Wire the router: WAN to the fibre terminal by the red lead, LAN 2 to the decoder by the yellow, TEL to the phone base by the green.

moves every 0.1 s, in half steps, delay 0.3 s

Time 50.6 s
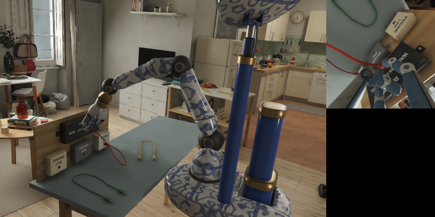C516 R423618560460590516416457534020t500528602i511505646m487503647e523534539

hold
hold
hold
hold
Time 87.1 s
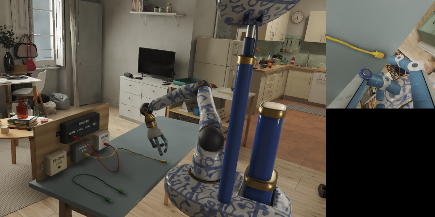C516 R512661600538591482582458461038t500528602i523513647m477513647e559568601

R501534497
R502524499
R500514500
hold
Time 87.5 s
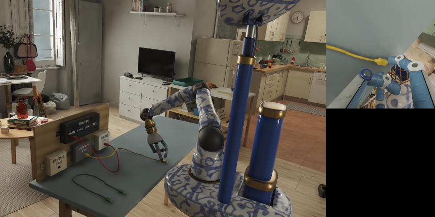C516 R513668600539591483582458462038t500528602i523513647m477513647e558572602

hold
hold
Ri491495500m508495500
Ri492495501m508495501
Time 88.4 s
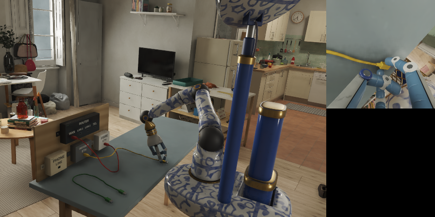C516 R513672600538591483583458462027t500528602i515509648m484509648e557574603

Ri490495497m511495496
Ri487494495m514495494
Ri485495493m516495492
Ri484496492m517496491
hold
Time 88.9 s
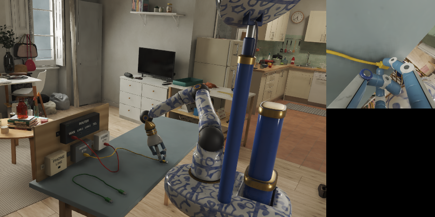C516 R513671600538591483583458462022t500528602i513506648m487506648e557574603

hold
R500484500
R500460500
R500440500e514470486
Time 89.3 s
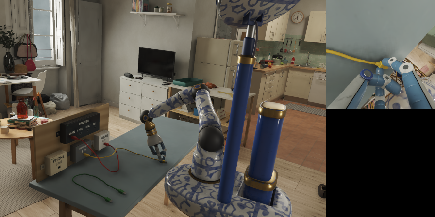C516 R513671600538591483583458462020t500528602i512505648m488505647e557574603

R500432500
R501450502
R500478500
hold
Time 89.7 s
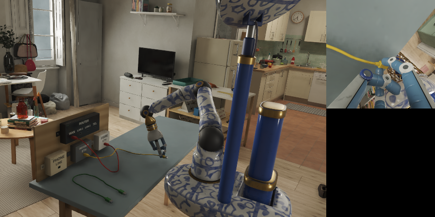C516 R513662600538591483583458462020t500528602i512504648m488504647e559569601

R500500500
hold
R498496501500508500500
R492488501500520500500
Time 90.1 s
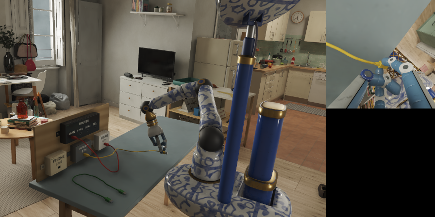C516 R513658600538591483583458462020t500528602i512504648m488504647e560566599

R480480499500536500500
R465476498500548500500
R454474498500556500500
R452474497500562500500
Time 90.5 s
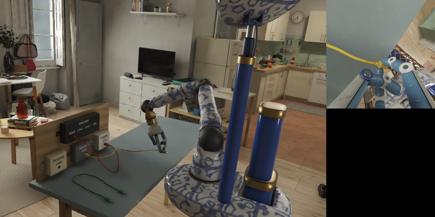C516 R511656600536591479578458454020t500528602i512504648m488504647e560566599

R451472495500562500500e493498498
R448472494500562500500
R448472492500562500500
R450472492500562500500
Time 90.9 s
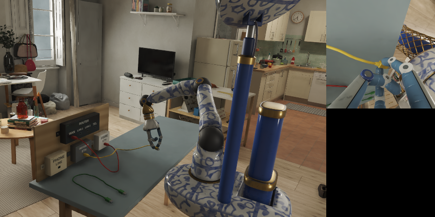C516 R502651599525591466553458426020t500528602i512504648m488504647e558564598

R450472492500562500500
R451472491498562501500
R451472489499562503500
R451472489501562502500
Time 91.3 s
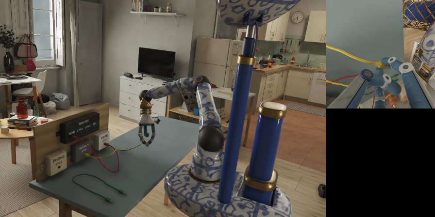C516 R490645597508591459515459410020t500528602i512504648m488504647e556562597

R450472487500562500500
R448472488500562500500
R449472485501562502500
R449472485501562502500
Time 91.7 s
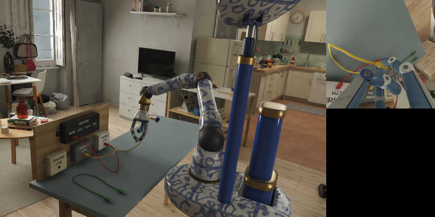C516 R479639595489591460474459413020t500528602i513504648m488504647e556556593

R449472483501562502500
R447472484501562502500
R446472482501562502500
R448472481500562500500
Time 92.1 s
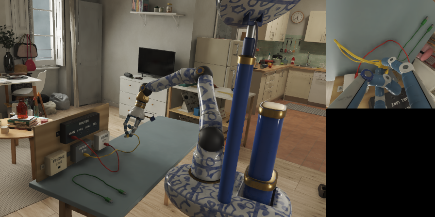C516 R468633592472591469438459433020t500528602i513504648m488504647e555548585

R445472480500562500500
R445472480501562502500
R443472481501562502500
R443472481500562500500
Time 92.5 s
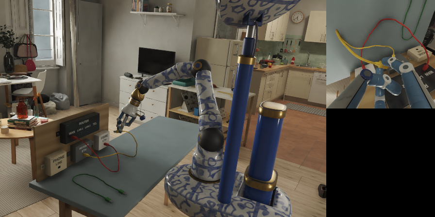C516 R456628589462591485415459467020t500528602i513504648m488504647e550539574

R443474481500562500500
R448476481502560499500
R457480484502550499500
R472488489502540499500
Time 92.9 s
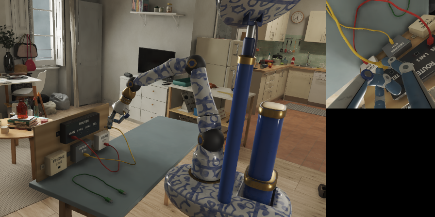C516 R444622586458591503409458508020t500528602i513504648m488504647e541534561

R488494496503526501500
hold
R500500500
hold
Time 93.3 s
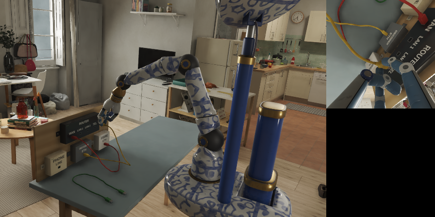C516 R436618584462591517417458538020t500528602i513504648m488504647e532533552

hold
hold
hold
hold
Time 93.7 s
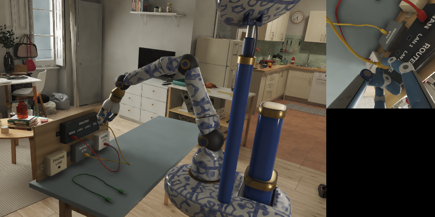C516 R436618584462590519418457539020t500528602i513504648m488504647e532533550

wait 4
R489518494496500500500e489510517
R476536488492500501500
R465546486492498501500
R463544487492498501500
R464532495494498500500
R468516506
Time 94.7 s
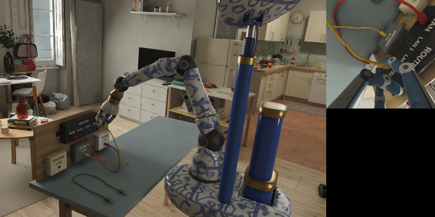C516 R433622582462591516418458540020t500528602i513504648m488504647e529535553

R481506505
hold
hold
R500498500
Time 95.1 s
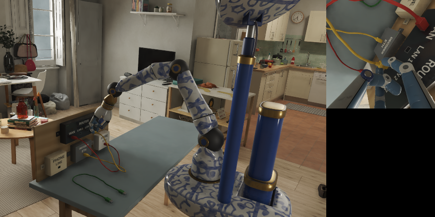C516 R425629581461592512418460541020t500528602i513504648m488504647e522540557

hold
hold
hold
hold
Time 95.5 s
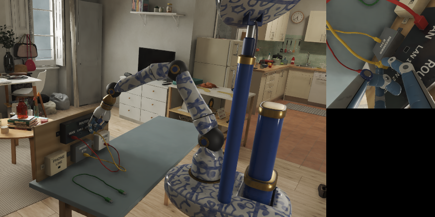C516 R425629582461591512418460541020t500528602i513504648m488504647e521541558

hold
hold
hold
hold
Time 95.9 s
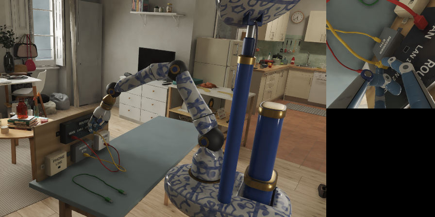C516 R424629582461591512418460541020t500528602i513504648m488504647e521541558

hold
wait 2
R499498503501500502500
R495498504501500504500
R493498505
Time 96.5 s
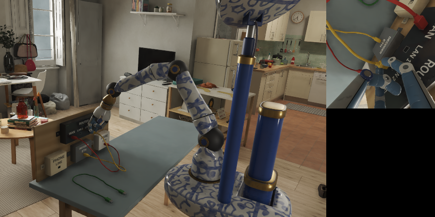C516 R424629582461591512418460541020t500528602i513504648m488504647e521541558

R491500504
R491500504
R491500504
hold
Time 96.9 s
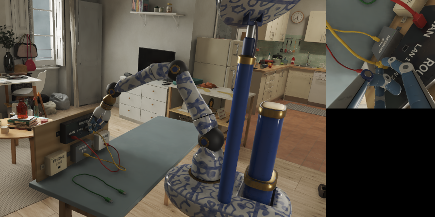C516 R424629582460591512419458541020t500528602i513504648m488504647e521541558

hold
hold
R495502504501500504500
R491502505502500506500
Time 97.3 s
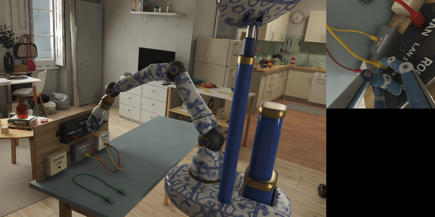C516 R422629583460591512419458540020t500528602i513502647m488502646e520542558

R490502506
R490502506
hold
hold
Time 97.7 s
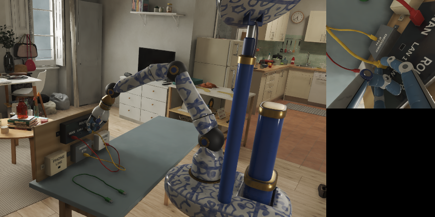C516 R422629583458590513419456540019t500528602i513501647m488501646e520542558

hold
hold
R499500503
R501500502
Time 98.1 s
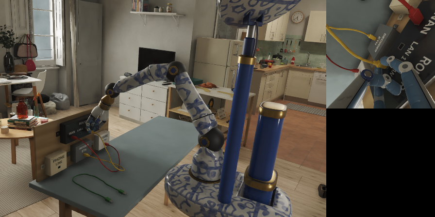C516 R421629583458590513420456540019t500528602i513500647m489500646e520542558

hold
hold
hold
Ri508505500m492505500
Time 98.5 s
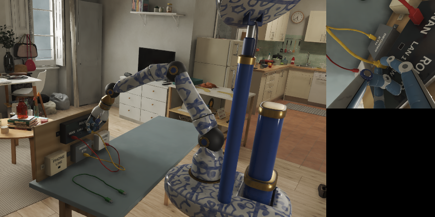C516 R421629584457590513420456540019t500528602i513500647m489500646e520542558

Rt500500498i508505499
Rm492505499
Ri508506499m492506499
Ri503506501m496506501
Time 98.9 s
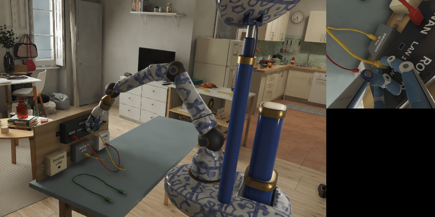C516 R421629584457590513420456540022t500528602i515502646m487502645e520542558

Ri500505501m499505501
Rt500500501i498503501m501503502
Rt500500502
hold
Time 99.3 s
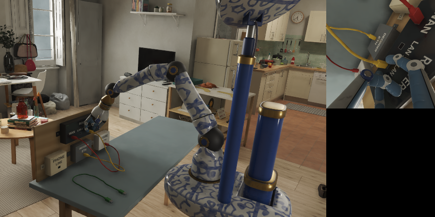C516 R421629584457590513420456540034t500528600i522509646m479509645e520542558

Ri499501500
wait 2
R502500499
R509504495505502502500
R517508489510504505500
R521508483512504504500
R522506485510504503500
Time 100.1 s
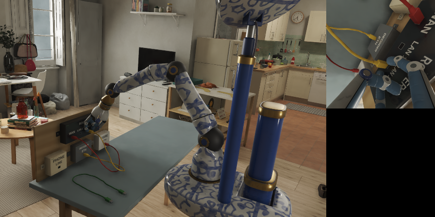C516 R421629584457590513420456540034t500528602i520512646m480511647e520542558

R514504492505502502500
R506502498503500501500
hold
hold
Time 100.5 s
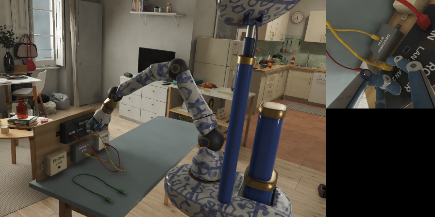C516 R425630581455587521422451539034t500528602i520512646m480511647e522538552

Ri492495500m509496500
Ri492495501m508496501
Ri492495501m508496501
Ri492495499m508495499
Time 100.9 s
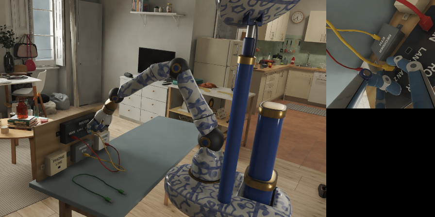C516 R425631581455587522422450538033t500528602i520512646m480511647e522538551

Ri494496499
hold
Ri493497498m507497498
Ri490496497m510496497
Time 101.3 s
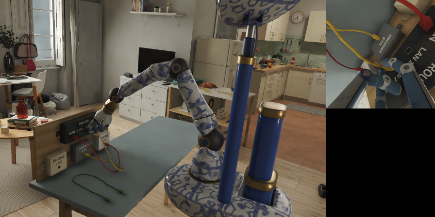C516 R425631581455587522422450538019t500528602i511506647m489506648e522538551

Ri487496496m513496496
Rt500500498i485496494m515496494
Ri483496491m516496491
Rt500500499i484498491m515498492
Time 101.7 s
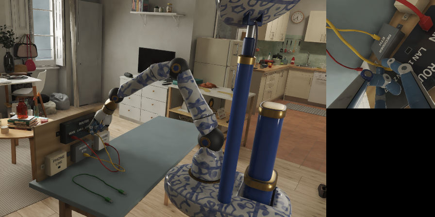C516 R425631581455587522422450538017t500528602i510504648m490504648e522538551

R500498500
R496496501
R489494504
R486494508
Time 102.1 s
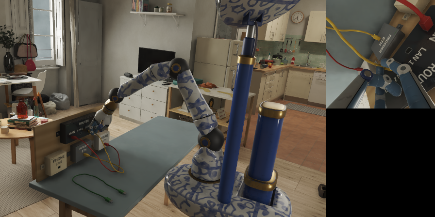C516 R425631581455587522422450538016t500528600i509504648m491503648e522538551

R482496509
R480498510i496506499m504507499
R478498510t500499499i494512499m506512499
R475500512i495514500m505514500
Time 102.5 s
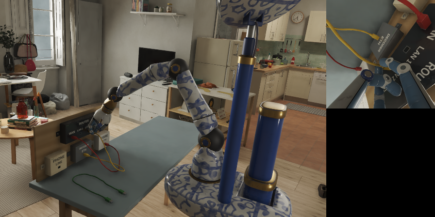C516 R424630582455587522422450538015t500528601i509500647m491499647e521538552

R469498514i495514502m504514501
R475500512t500500501i495514502m504514502
R478500510i495514503m503515504
R493500505
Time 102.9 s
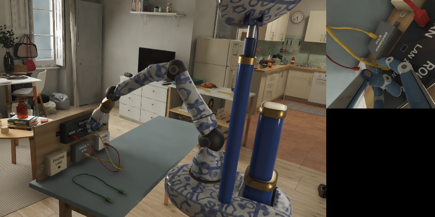C516 R421630583456587521422451539016t500528600i510498645m490498645e519540553

R506502498
R515504494
R517502494t500501502i496506500m505507500
R511502496t500500499i494504497m508505497
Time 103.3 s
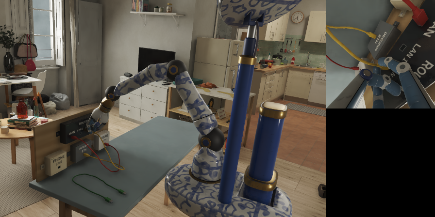C516 R421630583456587522422451539016t500528601i510498646m490498646e519540553

Ri491500495m511500495
Ri489497493m513497493
Ri486493492m514494492
Ri484491490m516491490
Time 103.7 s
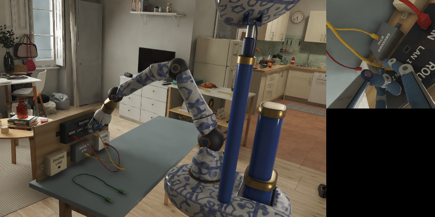C516 R424630582455587522422450538020t500528601i511508649m490508648e522538551

hold
Rt500500502i508506500m493505500
Rt500501502i507507499m494507499
Ri506508499m494508499
Ri510507501m492506500
Rt500500499i508503501m490504501
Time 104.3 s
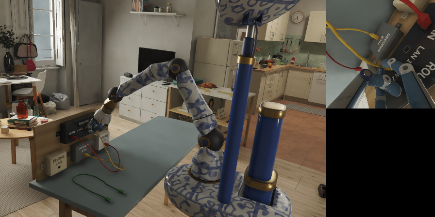C516 R424630582455587522422450538018t500528600i510506647m490506647e522538551

Rt500499498i506501501m493501501
Ri502499500
hold
hold
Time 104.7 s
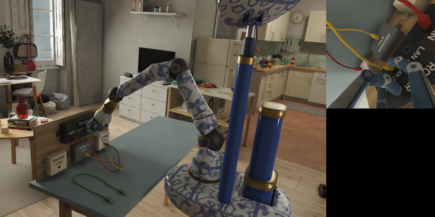C516 R424630581455587522422450538033t500529602i519514647m483513646e522538551

Rt500500501
Rt500501502
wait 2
R510476494t500500501
R520450490500498500500
R528432483500492500500
R529432476499482498500
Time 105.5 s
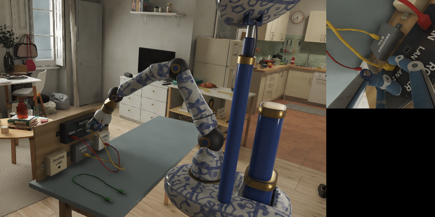C516 R424630581455587522422450538038t500529602i523513647m478514647e522538551

R528454466499462498500
R526478456497444499500
R524492452497436499500
R523496453499434498500e532506543
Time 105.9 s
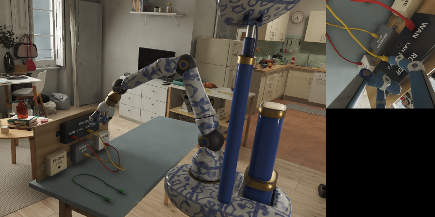C516 R429618578454587519420450533038t500528603i523513647m478514647e531533548

R522498451499434498500
R522498451497434497500
R519498450499434496500
R519500450499434498500
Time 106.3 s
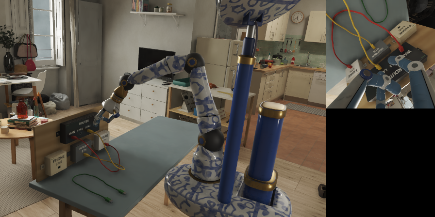C516 R435615567451587499413451497038t500528603i523513647m478514647e539531554

R519502448499434498500
R517504449499434498500
R516508447499434498500
R516512447499434498500
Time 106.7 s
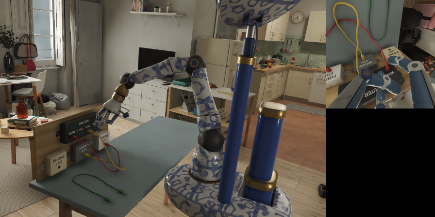C516 R439615556459588478423453457038t500528603i523513647m478514647e541535562

R516516447499434498500
R513520446500436500500
R514526443500436500500
R516532442502436499500
